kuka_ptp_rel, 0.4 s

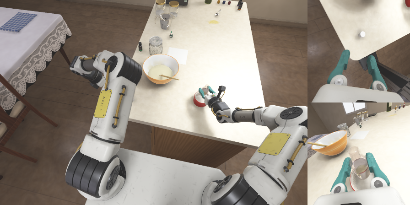R joints 39 78 34 97 124 47 -13, 601 -144 108, 86 46 -20, 47 -88 0, 33. L joints -8 67 -58 93 -96 -81 67, 480 343 155, 20 -42 -88, -61 -76 22, 42. Torso joints 840. Camera 13 15 819, 53 11 -84, 21 -98 0

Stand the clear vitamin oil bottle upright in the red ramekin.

R: PTP_REL {A1 3.00, A2 10.50, A3 3.76, A4 -6.78, A5 -6.41, A6 -3.28, A7 -2.81}
R: GRIP(0.0)
